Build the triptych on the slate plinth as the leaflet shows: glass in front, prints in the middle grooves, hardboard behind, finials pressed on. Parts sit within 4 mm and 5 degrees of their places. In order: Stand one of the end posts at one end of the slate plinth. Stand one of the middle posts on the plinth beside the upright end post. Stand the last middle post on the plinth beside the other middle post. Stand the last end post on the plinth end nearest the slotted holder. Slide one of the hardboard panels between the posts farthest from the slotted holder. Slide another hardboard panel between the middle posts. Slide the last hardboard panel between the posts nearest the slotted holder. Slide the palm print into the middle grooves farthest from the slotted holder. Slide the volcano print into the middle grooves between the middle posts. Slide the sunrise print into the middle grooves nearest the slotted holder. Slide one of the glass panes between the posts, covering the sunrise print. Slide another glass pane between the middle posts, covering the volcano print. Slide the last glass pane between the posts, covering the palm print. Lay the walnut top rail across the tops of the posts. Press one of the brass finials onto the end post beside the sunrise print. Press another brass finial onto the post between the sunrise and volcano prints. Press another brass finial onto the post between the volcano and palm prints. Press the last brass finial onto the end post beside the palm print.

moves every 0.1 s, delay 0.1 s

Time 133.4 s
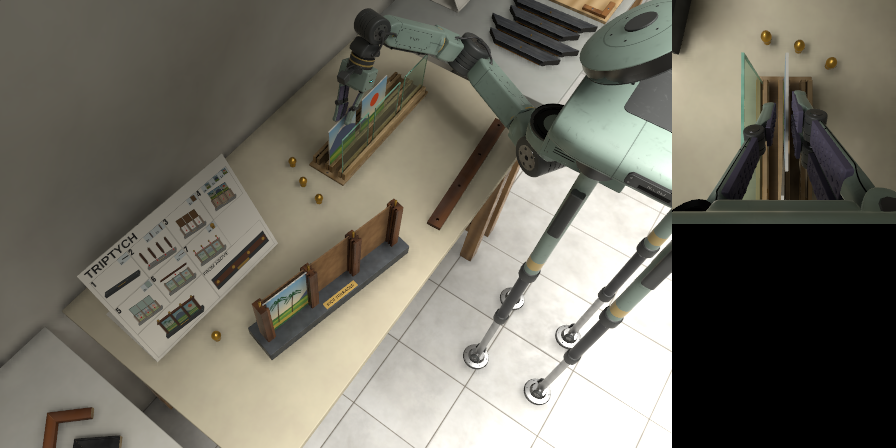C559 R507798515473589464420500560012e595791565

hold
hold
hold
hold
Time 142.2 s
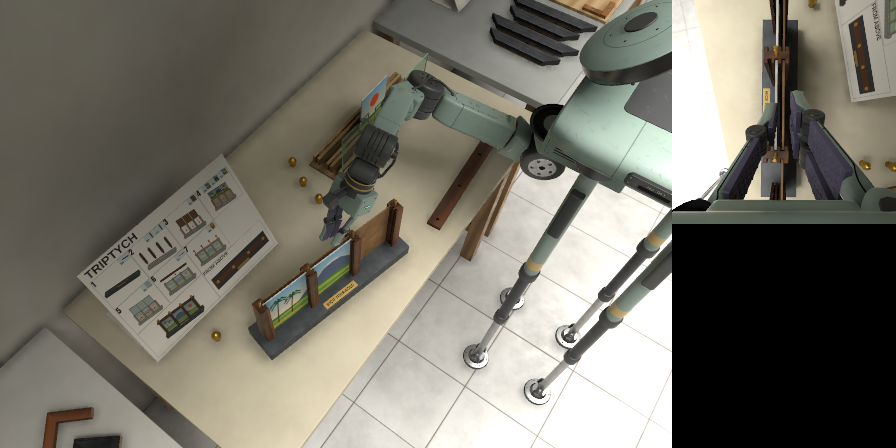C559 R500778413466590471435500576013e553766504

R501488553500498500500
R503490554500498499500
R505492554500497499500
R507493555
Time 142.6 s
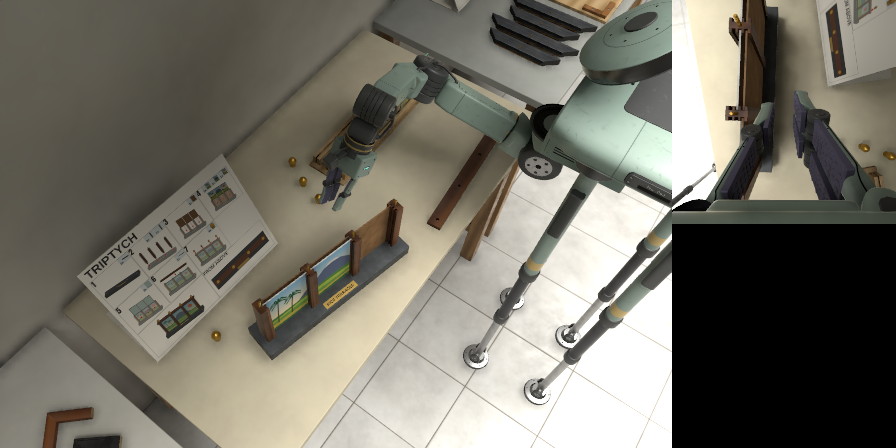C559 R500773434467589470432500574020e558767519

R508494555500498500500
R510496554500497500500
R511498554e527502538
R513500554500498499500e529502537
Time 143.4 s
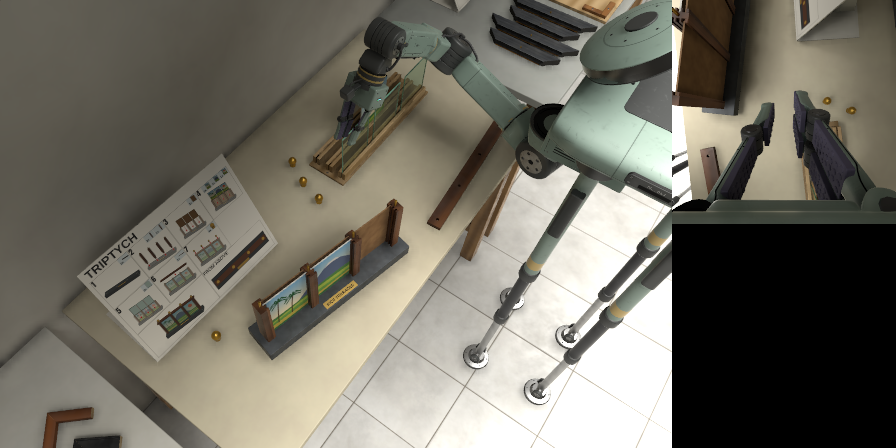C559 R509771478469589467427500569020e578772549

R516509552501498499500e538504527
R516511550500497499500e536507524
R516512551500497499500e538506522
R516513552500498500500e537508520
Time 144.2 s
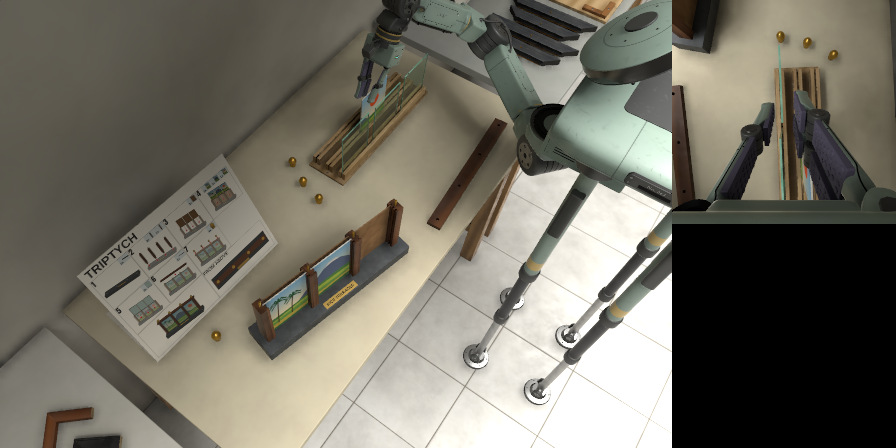C559 R523781520471589465423500564020e609779569

R514518548500498500500e531505508
R512516540e526503506
R509512530501499500500e518504504
R505507517
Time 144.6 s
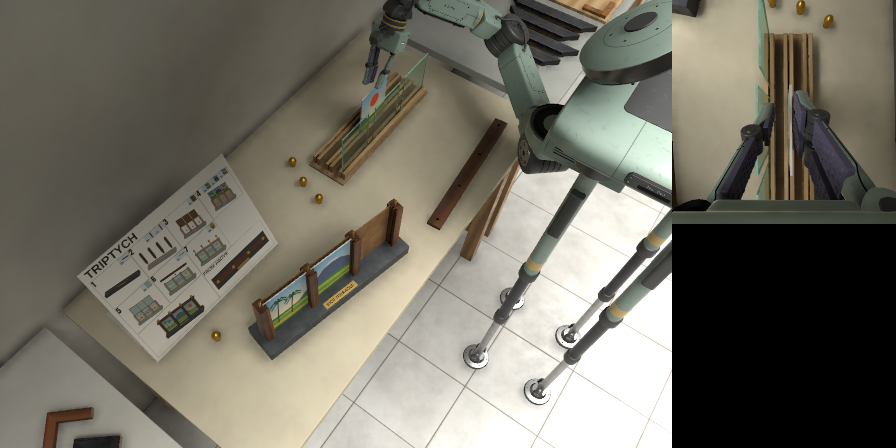C559 R528788539472589464421500561020e621781572

R501503507
hold
hold
R500500500
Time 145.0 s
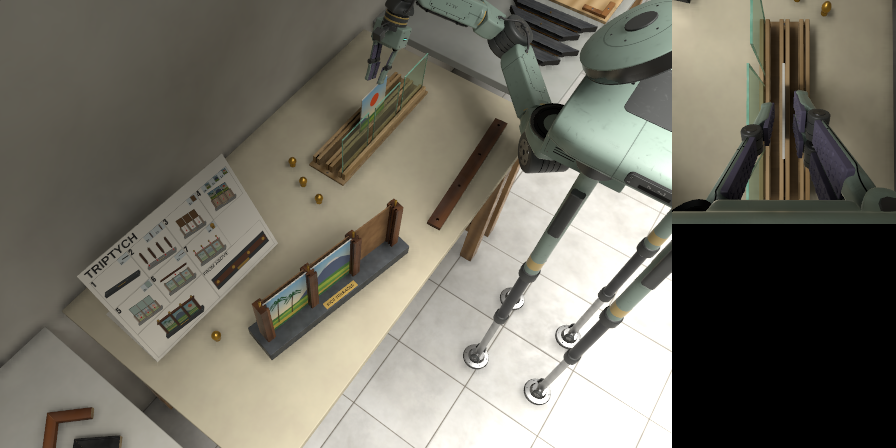C559 R530789544472589464421500561020e623783573

R500503500
R500507500
R499513500
R498518500500499500500
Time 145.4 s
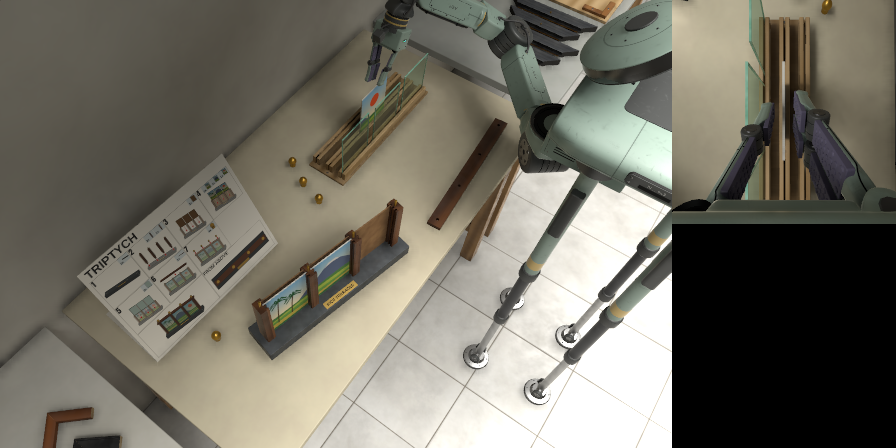C559 R530791544472589464421500561020e623783573

R499518500
R500513500
R500507500
hold
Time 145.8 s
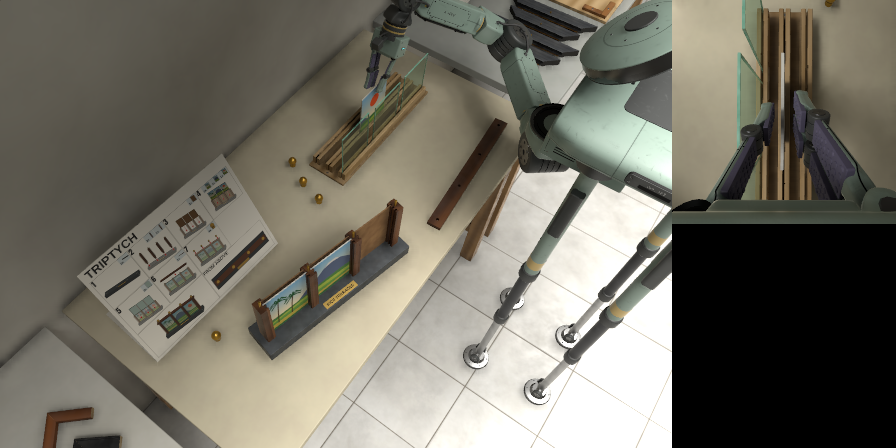C559 R529798544473589464420500560020e624787573

hold
R500499500499500500480
hold
R500500500500500500500
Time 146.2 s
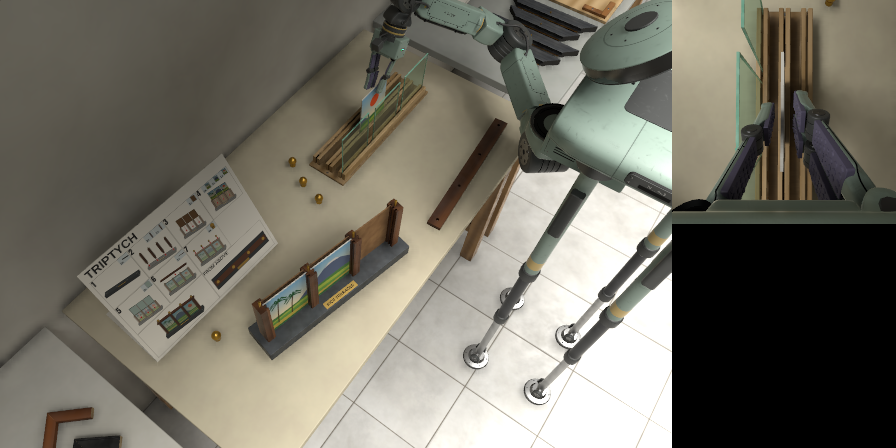C559 R529798544473589463420500560017e624788573

hold
hold
hold
hold
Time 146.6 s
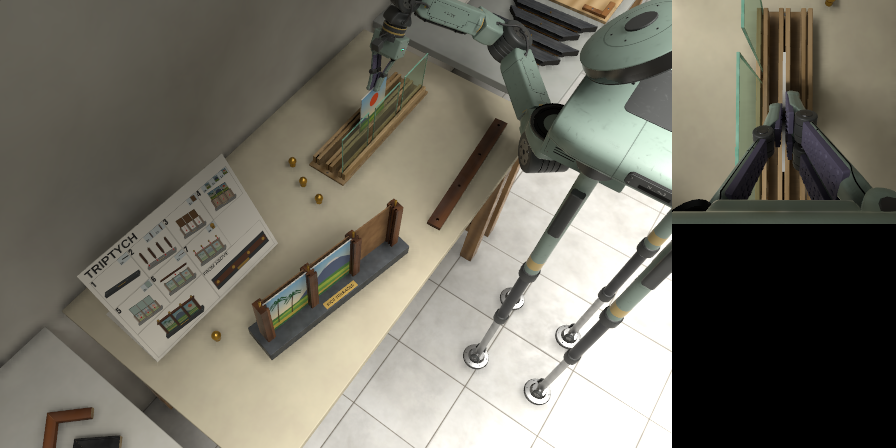C559 R529798544473589464420500560002e624788574

hold
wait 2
R500496500
R500490500
R500480500
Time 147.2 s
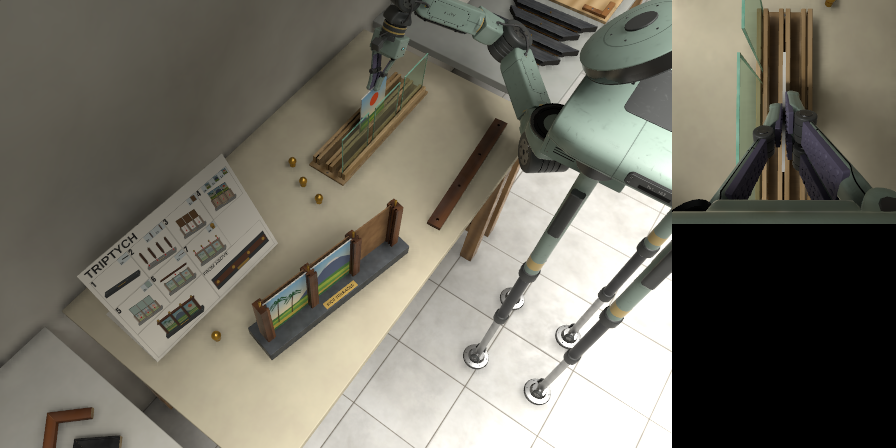C559 R529797544473589464420500560002e624788573

R500469499
R500457499e495465492
R500449500e497456489
R500444500e493456486
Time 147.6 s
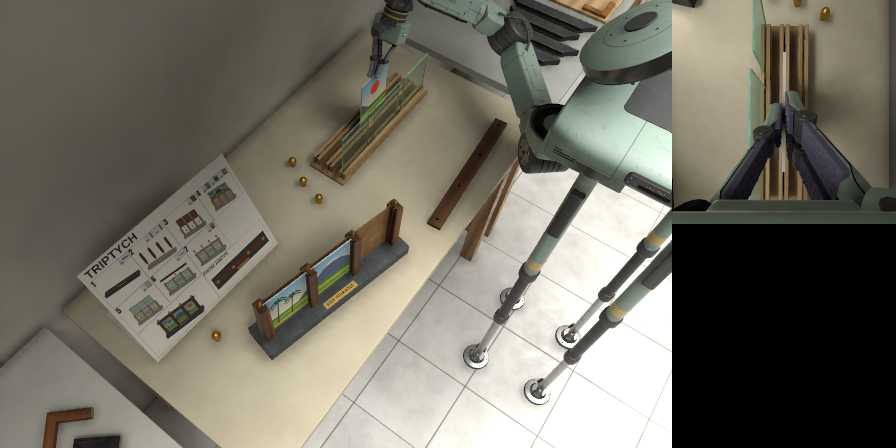C559 R529783544473589464420500560002e622779572

R500443500
R499444499
R497446497
R490458489500501500500
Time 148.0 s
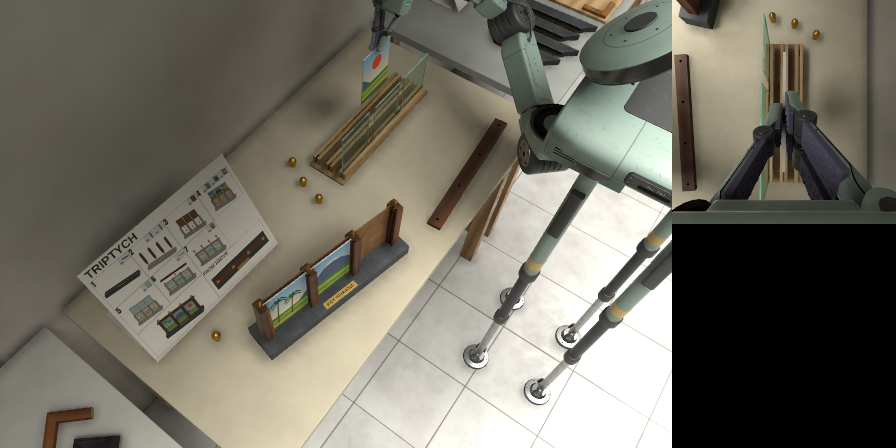C559 R529760544473589463420500560002e618763566

R481471481
R470487471500502500500e470491484
R463498464500502501500
R460504460500502501500
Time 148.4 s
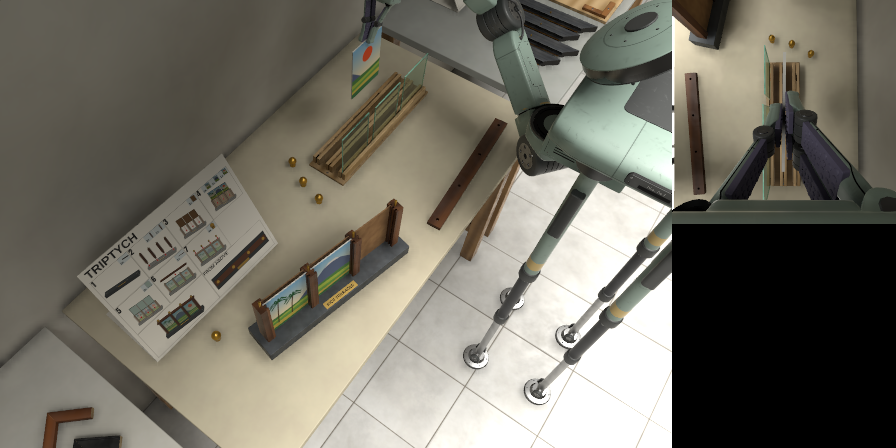C559 R520750535473589464421501562002e607754558

R461504459500502501500
R462503458499503501500
R462503456
R463502456500503502500
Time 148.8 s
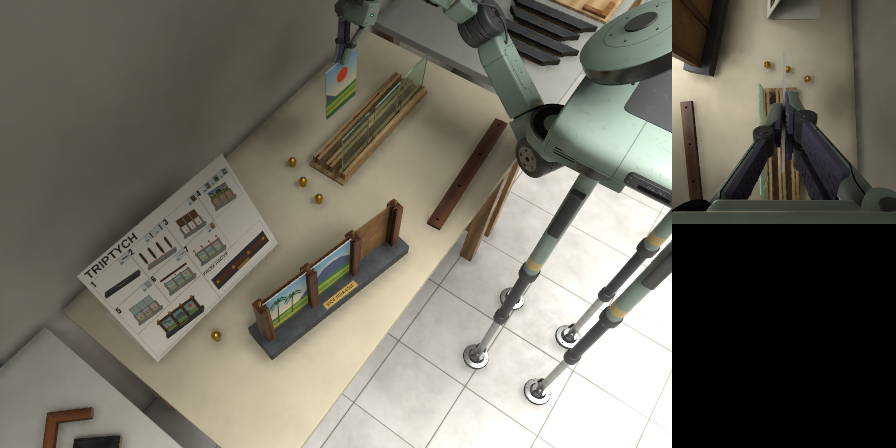C559 R504751518471589464423501564002e594752550

R464502455500503502500
R466501453
R468500453499502501500e469499469
R471499451500503501500e469503467
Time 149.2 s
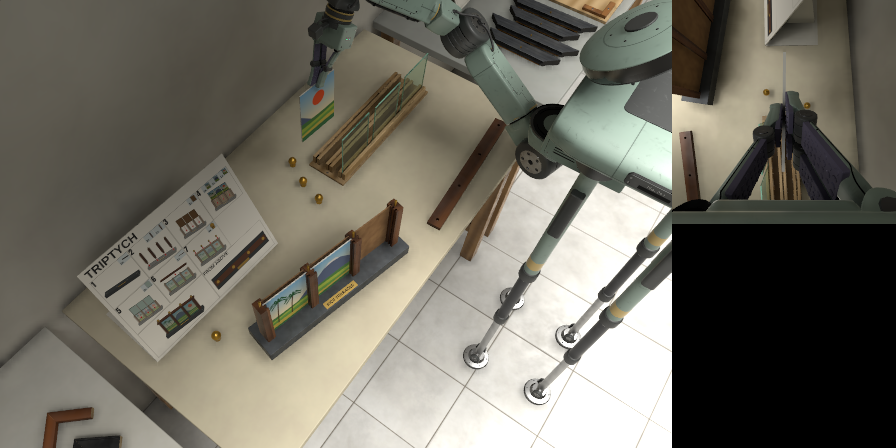C559 R490752499470589465425500566002e582750539

R474498449500503501500e471504465
R480497447500503502500e478500467
R486496446499503502500e483498469
R496494445e486500474
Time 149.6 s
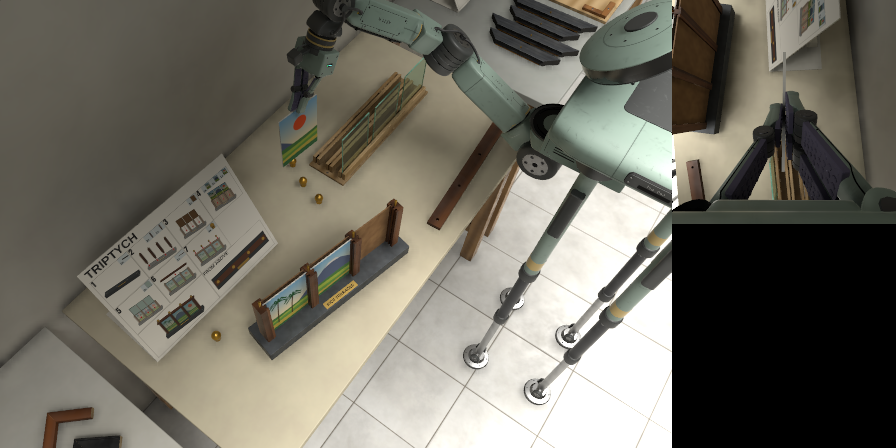C559 R480751478467588466427500569002e570750524

R506493446499502501500e489500479
R517493448500502501500e493501487
R527492453500503500500e496502492
R536491458499502500500
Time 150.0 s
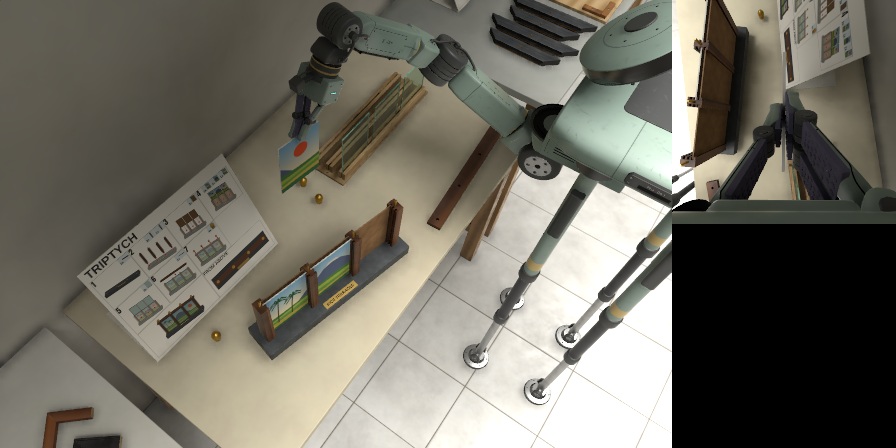C559 R484748456465588467430499571002e565750515

R541492464499502500500
R545492469499502500500e502500505
R548492472499502500500e500502503
R551493475499502500500
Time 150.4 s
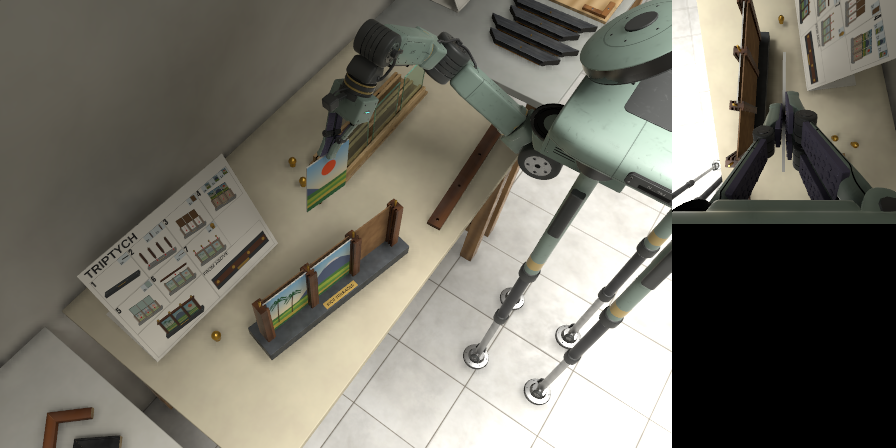C559 R501744442463587467432499573002e566749516

R552494478500502500500
R549496482500502499500
R542500485500501499500
R527506491
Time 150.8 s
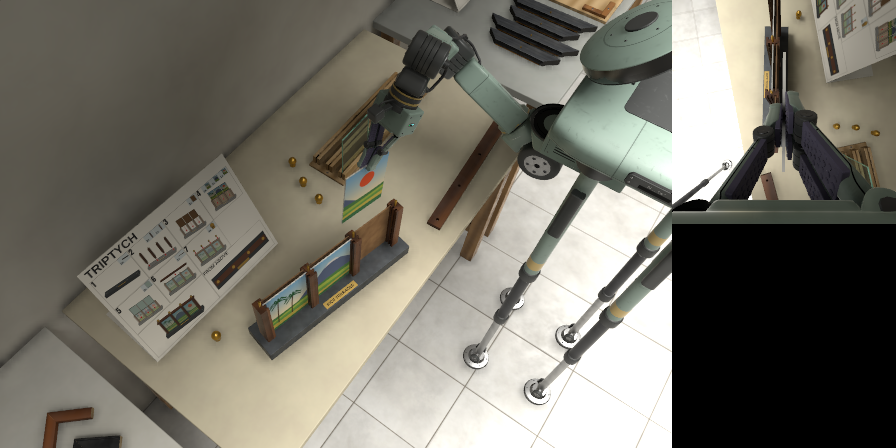C559 R521742433461586468435499576002e569747518

R515511496500500499500
R505511499
R501509499
Re497505501
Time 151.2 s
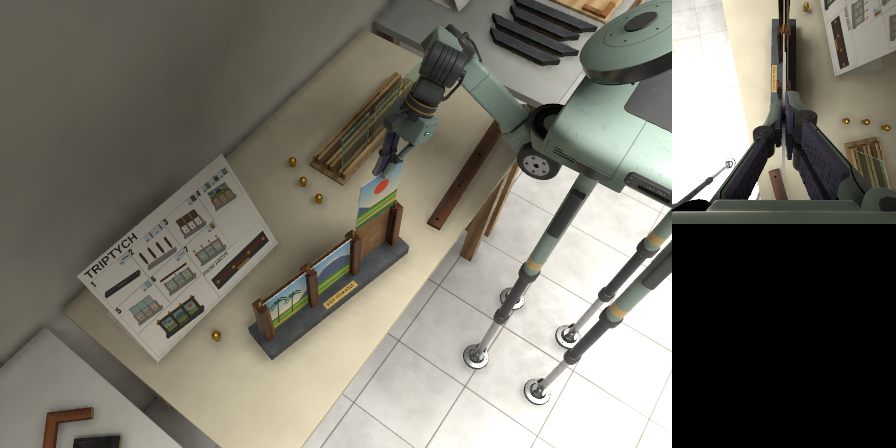C559 R527746431462587468435500576002e570747520

hold
hold
R499500500
R499502500
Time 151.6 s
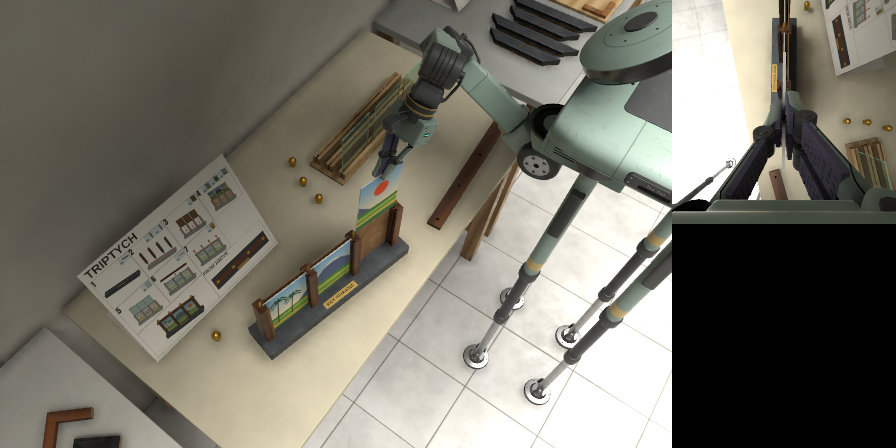C559 R527747431462587468435500576002e569748520

R499505500499500500500
R499506500
R499506500
R501505501
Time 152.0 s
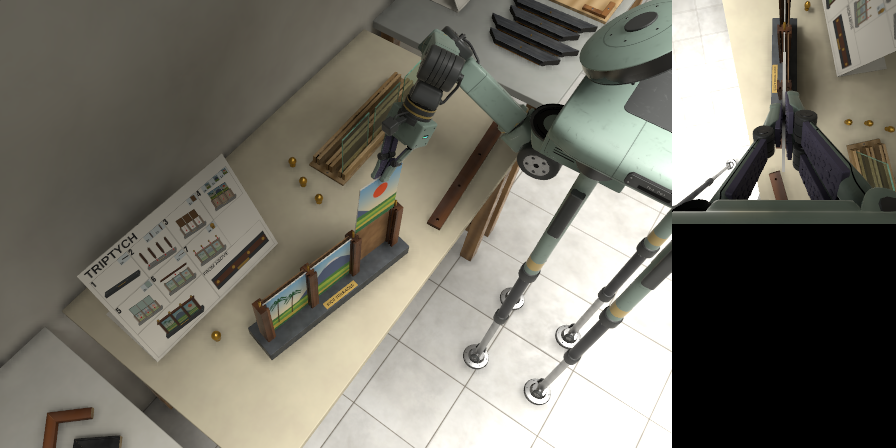C559 R526749431462586467435500576002e569749521

R502503502
R502503502
R501504501
R500506500
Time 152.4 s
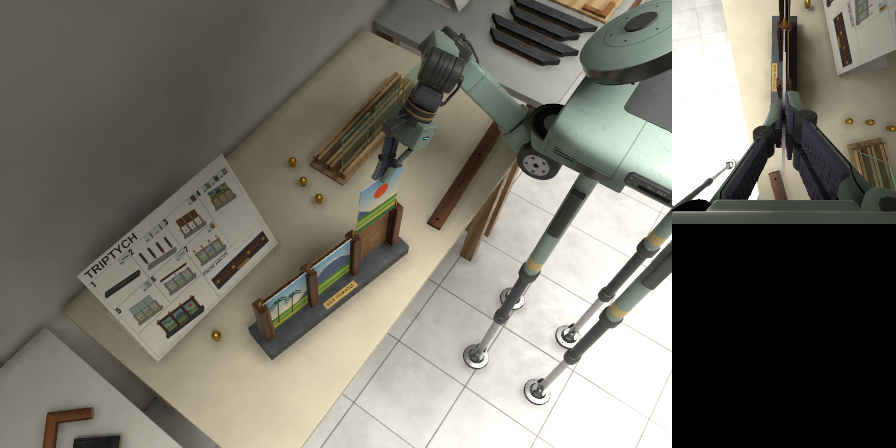C559 R527750431462586467435500576002e569750522

R500506499
R500504499
R500501500
hold
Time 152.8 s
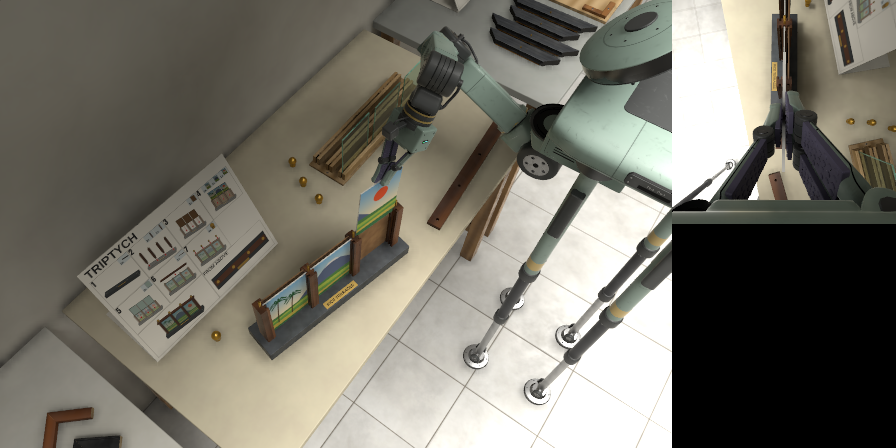C559 R527752431462586467435500576002e568751523

hold
R498506498501500499500
R496514497502500498500
R495527496503500497500
R496536496503500497500
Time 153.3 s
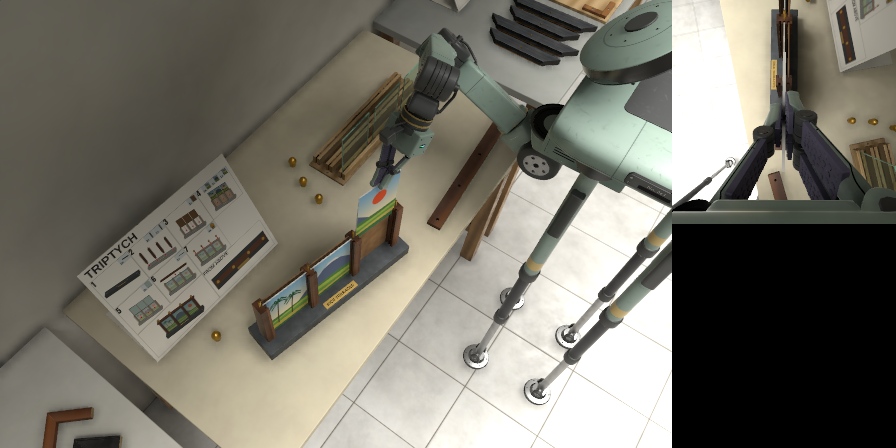C559 R526756431464588469435500576002e568752523

R497543498e492520507
R499544499e493524512
R500544501e494524513
R500539500
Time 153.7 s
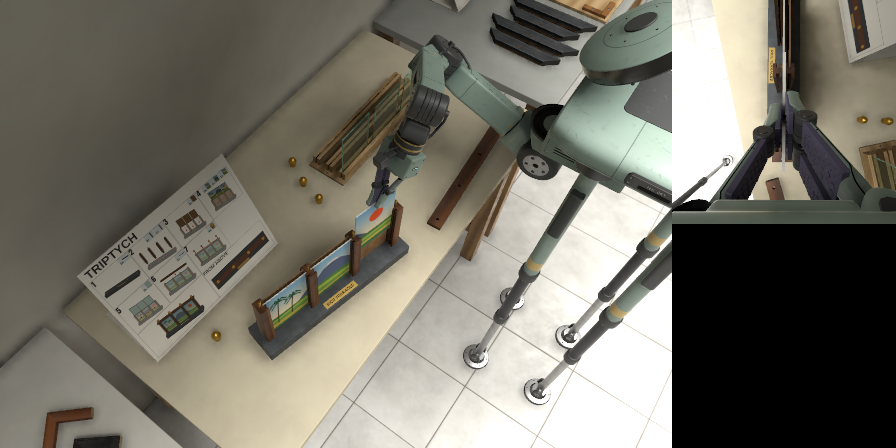C559 R525774430465589470435500576002e565759525

R500531500
R500522500
R500513500
R500506500
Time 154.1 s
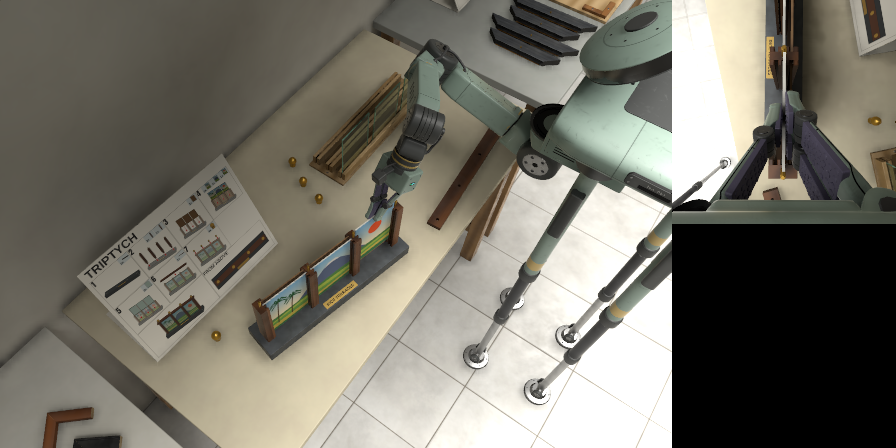C559 R525785430465589470435500576002e564766529

hold
R500501501
hold
hold
R500500500500500500510
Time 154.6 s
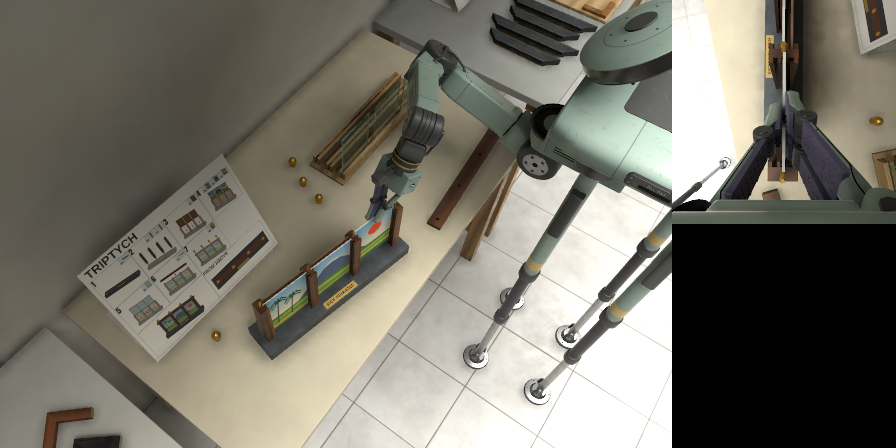C559 R525786430465589470435500576002e564766529

R500500500500500500507
hold
hold
R500500500
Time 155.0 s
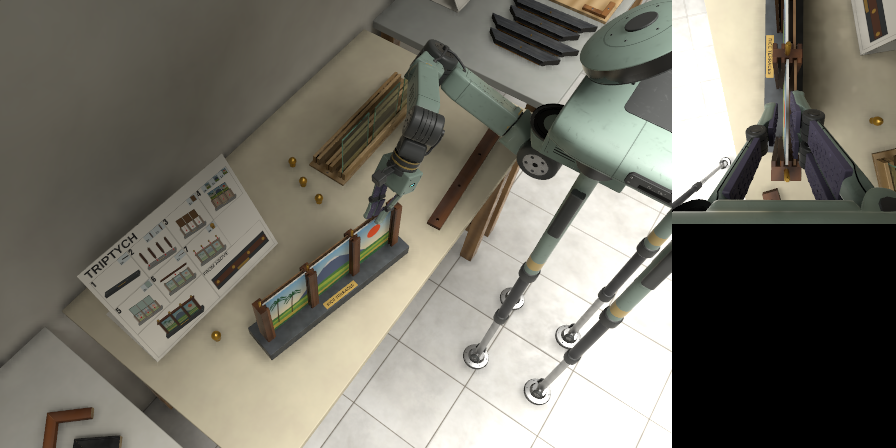C559 R525786430465589470435500576012e564766529

R500495500
R500489502
R501483509501500500500
R501481519502500499507
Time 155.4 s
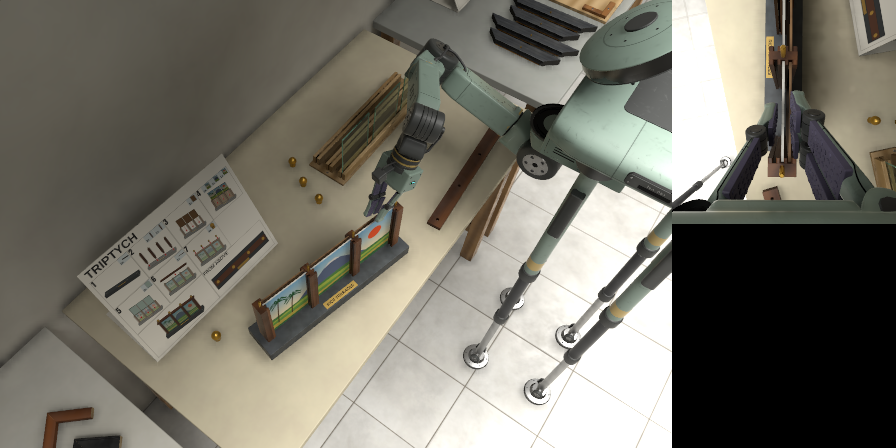C559 R525783430466589470435500576013e564765529

R501485534503499498500
R502492546504498498500
R503497554504498497500e517511529
R503499554504498497500e518513528
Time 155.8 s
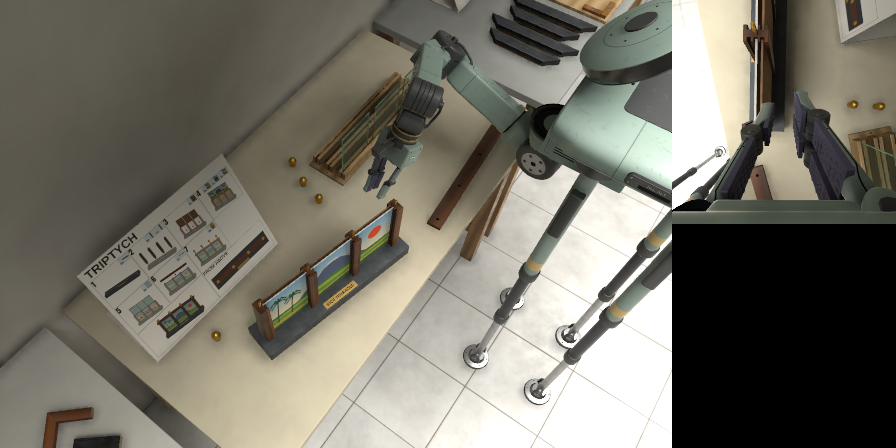C559 R526778445468591474434498575020e569764536

R503500556504498497500e521512529
R504501556504498497500e531502531
R506501556503498497500e534501531
R507501555502498497500e537500529
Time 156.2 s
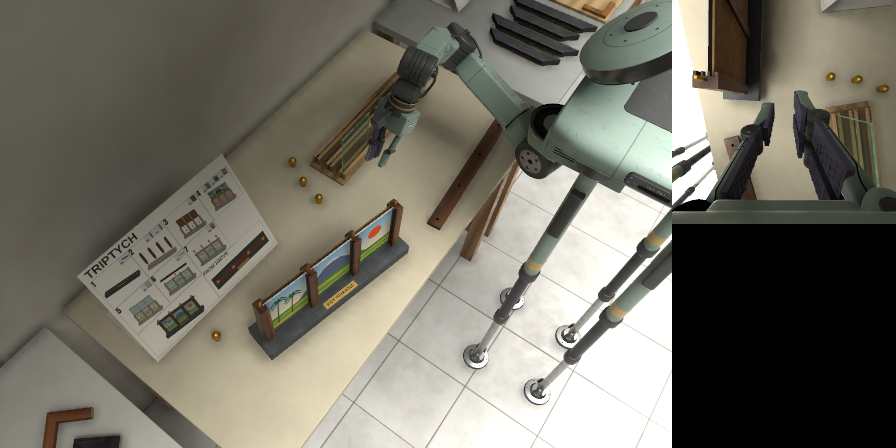C559 R527778468472593477431497573020e578769548

R508502555501498497500e539501527
R508502555501498497500e542498524
R510502554501497497500e541500522
R512502553500497498500e542499519
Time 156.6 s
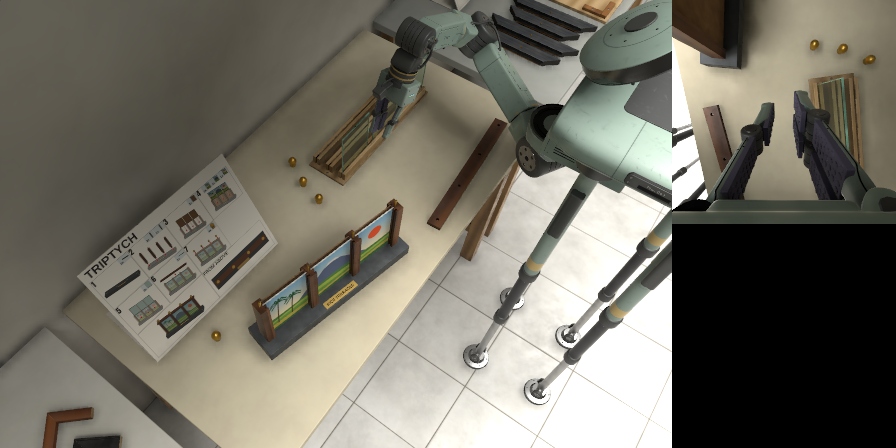C559 R531779491476595478429499570020e595769560

R514502552499498498500e542501517
R516503554499498499500e545501515
R517502552499498499500e543502512
R518503551499498499500e542500509
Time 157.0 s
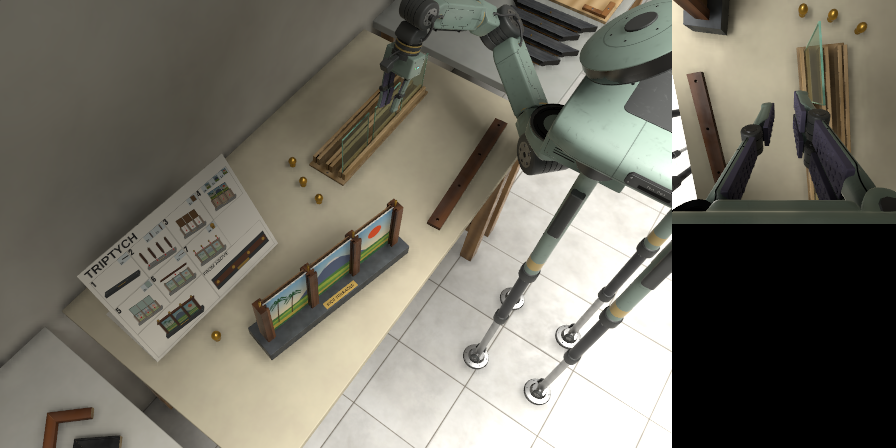C559 R537780513479595475426501568020e612770567

R520503551498497500500e542503508
R522504551498497501500e544503506
R524505550498498501500e542503503
R524506549498498501500e540503501
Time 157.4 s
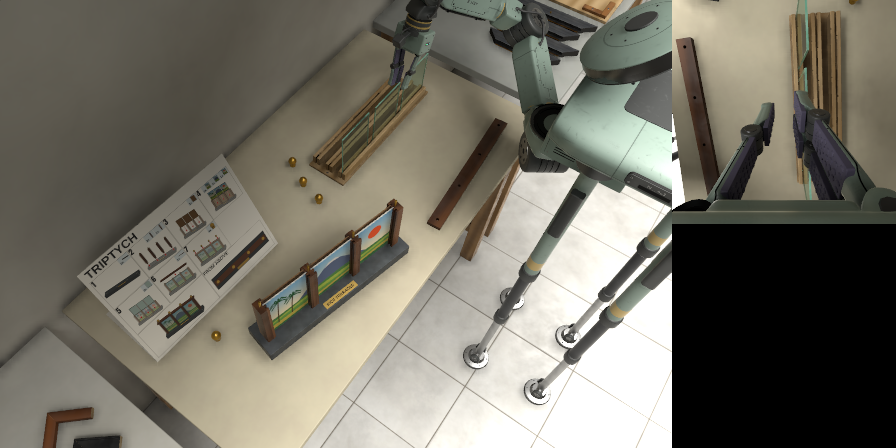C559 R545781533479594472424503565020e630771571

R524508548497498502500e537506500
R523510548497498503500e537505498
R522513547497498504500e534508498
R519514543498498505500e527512499
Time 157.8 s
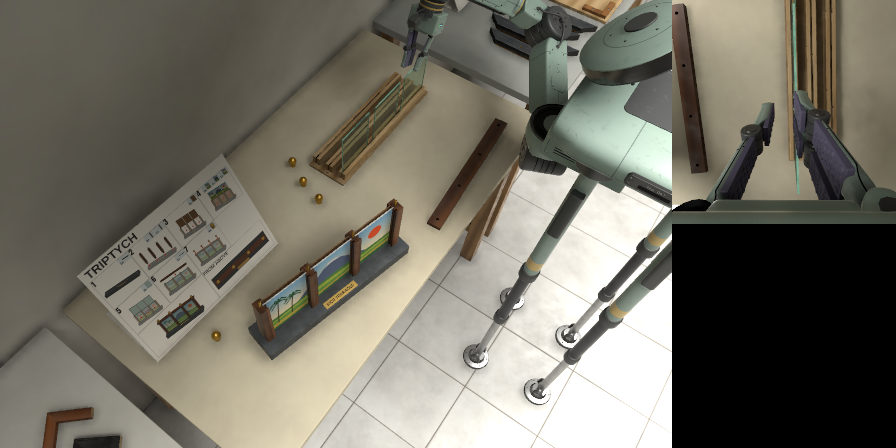C559 R555785553477591467422503563020e646773571

R514514534498498504500e519509499
R508511522499499503500e514500497
R503505510e509495497
Re504496498
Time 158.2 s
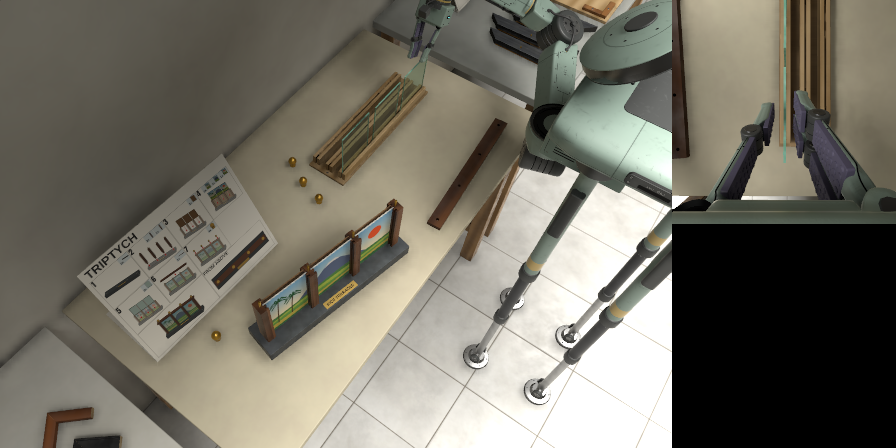C559 R560790566472589464421500561020e655776570

hold
hold
R500504500
R499509500
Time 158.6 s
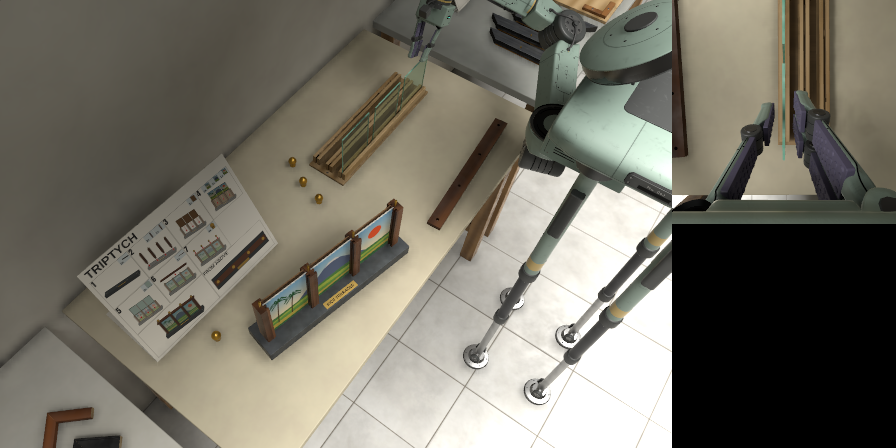C559 R560790566472589464421500561020e656776569

R499516500500499500500
R499518501
R500516501
R500509500
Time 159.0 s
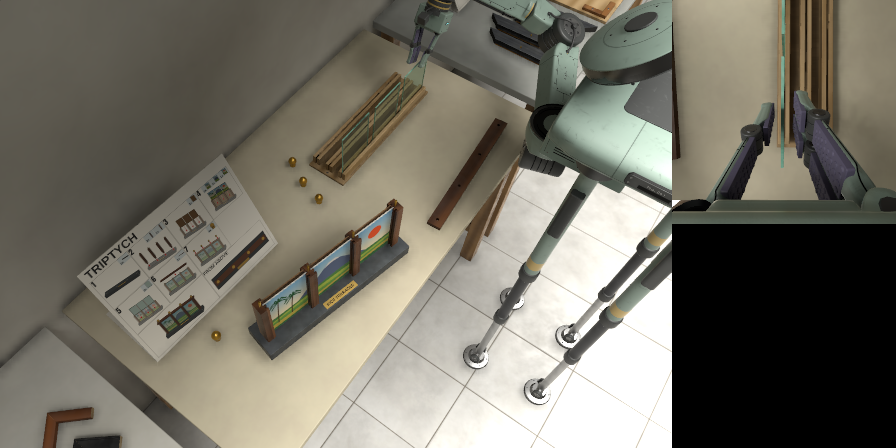C559 R560796566473589464420500560020e657779570

hold
R500501500
R500500500500500500480
hold
R500500500
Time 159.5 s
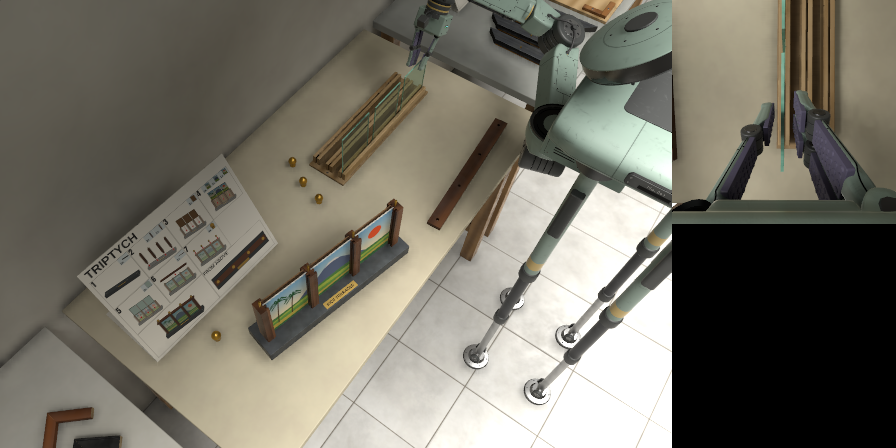C559 R560798566473589464420500560019e657780570

hold
hold
hold
hold
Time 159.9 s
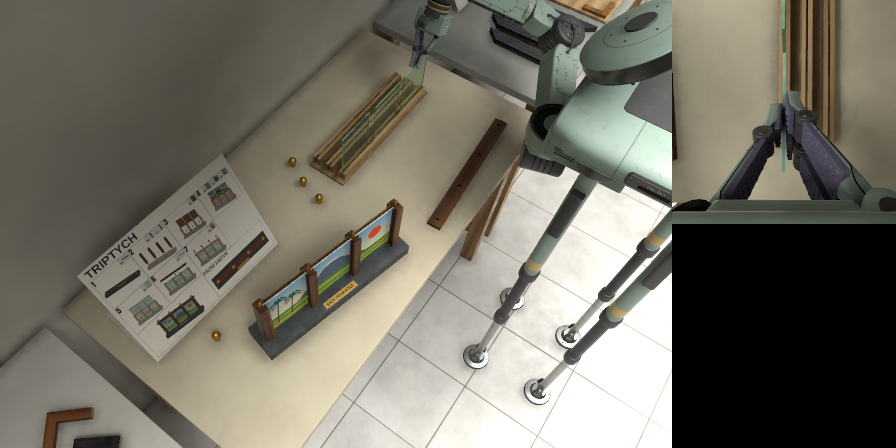C559 R560798566473589464420500560002e657780570

hold
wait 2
R500496500
R500491500
R500480500
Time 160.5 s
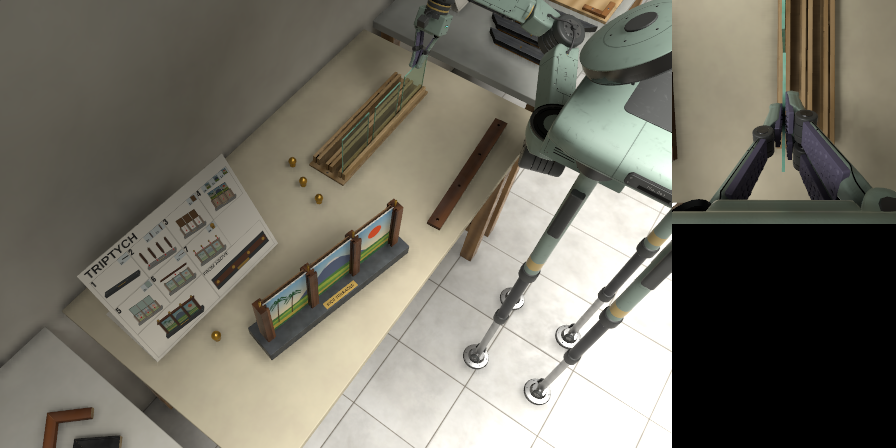C559 R560797566473589464420500560002e657780570

R500469500
R499455500
R498450500
R493448500500501500500
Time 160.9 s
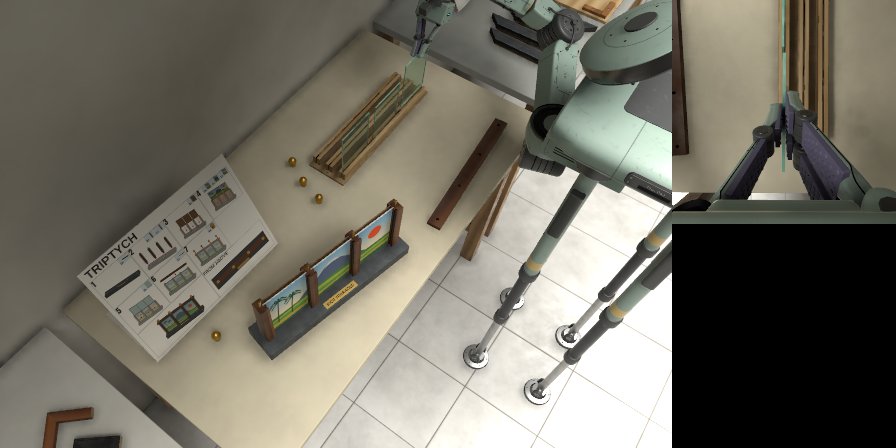C559 R560785566473589464420500560002e654774569

R486449501e474466491
R476451501500502500500
R471455498500503500500
R473457490500504500500
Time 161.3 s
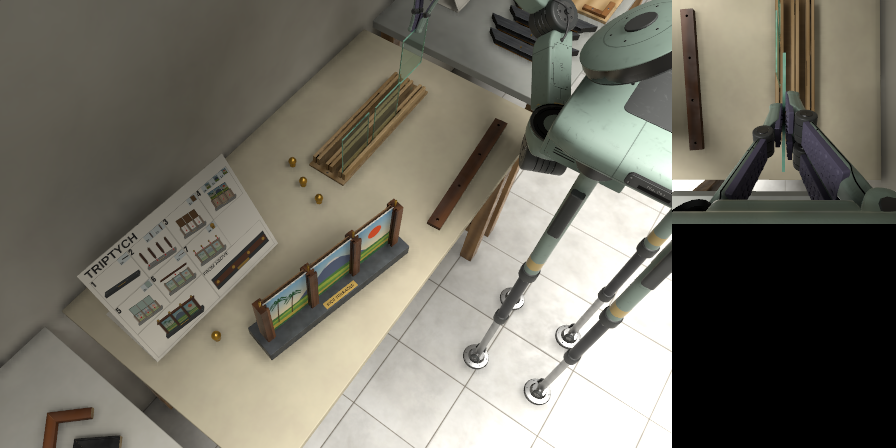C559 R555765567472589464421500561002e643760566

R482461481501504500500
R497470468501504501500
R511484458500503501500
R520497452499503500500
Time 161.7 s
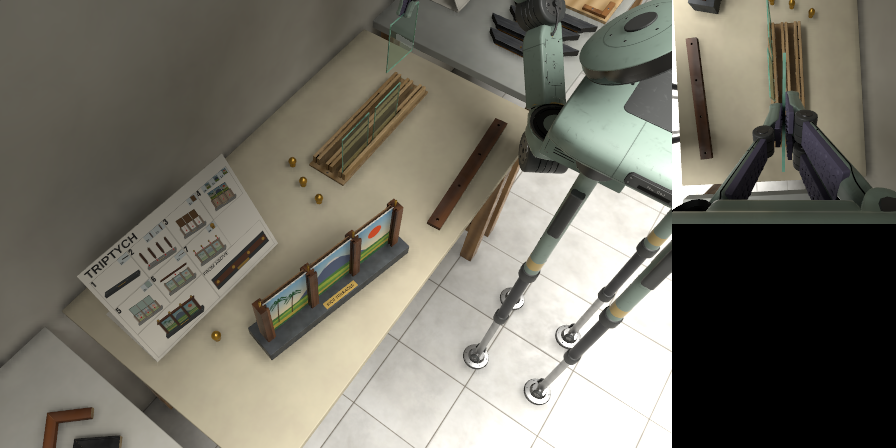C559 R547749559471589466424500565002e633750561

R523505450499503500500e528509504
R522511450499503500500e525512505
R521513453499503500500e524509503
R516511464
